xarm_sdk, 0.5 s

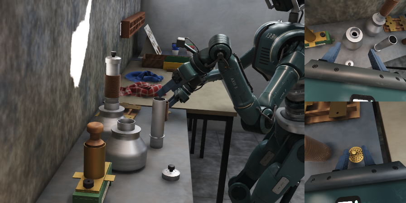R 523 -175 850, 68 9 -73, 13 -99 0, 36. L 484 494 1107, 66 -27 -70, -39 -92 0, 78. Base. Camera 423 1609 1393, 9 -96 -28, -99 -11 6
right.set_servo_cartesian([523.1, -175.2, 849.7, -179.8, -43.5, 7.5])
right.set_gripper_position(276)
left.set_servo_cartesian([484.3, 494.1, 1107.1, -179.8, -45.7, -22.8])
left.set_gripper_position(603)
base.move(0.0, 0.0, 0.0)

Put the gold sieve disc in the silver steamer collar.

right.set_servo_cartesian([522.3, -174.7, 850.6, -179.4, -43.1, 7.2])
right.set_gripper_position(0)
left.set_servo_cartesian([484.2, 494.1, 1107.0, -179.8, -45.6, -22.8])
